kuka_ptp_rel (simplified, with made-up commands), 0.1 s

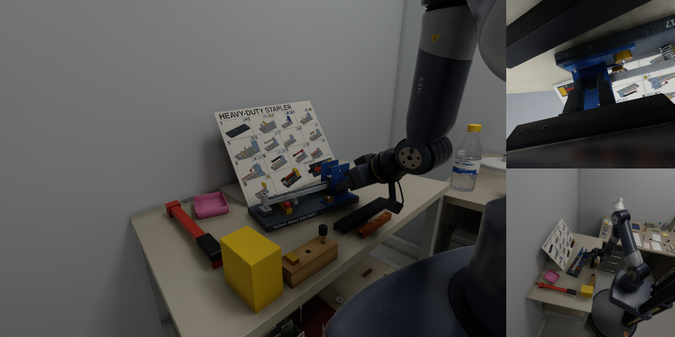R joints 33 55 117 140 48 6, 495 -151 59, 82 5 -58, -6 100 0, 22. Torso joints 537. Camera 24 268 318, 90 -31 -31, -35 -93 -8

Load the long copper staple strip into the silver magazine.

PTP_REL {A1 0.64, A2 0.09, A3 0.91, A4 -0.12, A5 0.81, A6 -0.77}
GRIP(29.3)
